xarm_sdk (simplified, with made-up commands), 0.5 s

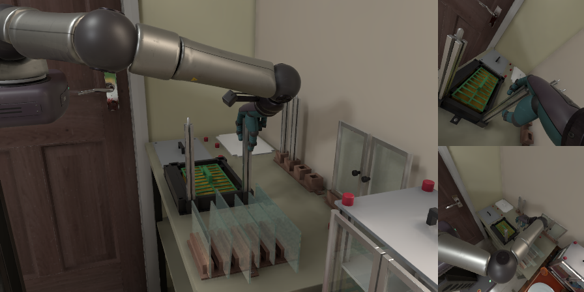R 579 -94 177, 1 21 -98, 1 98 21, 35, tips 15 23 124, 23 74 125, 7 72 125, -10 39 65, -21 39 58. Base. Camera 245 -941 506, 27 90 -35, 96 -29 -1
arm.set_servo_cartesian([579.4, -94.2, 177.1, 167.7, 0.5, 179.2])
arm.set_gripper_position(312)
arm.move_thumb(14.9, 22.6, 124.3)
arm.move_index(23.3, 73.8, 125.1)
arm.move_middle(6.6, 71.9, 125.0)
arm.move_ring(-9.7, 39.4, 64.9)
arm.move_little(-21.4, 38.6, 58.0)
base.move(0.0, 0.0, 0.0)

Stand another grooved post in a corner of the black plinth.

arm.set_servo_cartesian([578.5, -92.6, 251.9, 168.6, 0.1, 179.4])
arm.set_gripper_position(301)
arm.move_thumb(15.1, 22.6, 124.3)
arm.move_index(23.3, 71.3, 125.0)
arm.move_middle(6.6, 71.7, 125.0)
arm.move_ring(-9.7, 40.4, 65.4)
arm.move_little(-21.2, 38.8, 59.5)
base.move(-0.1, 0.0, 0.0)
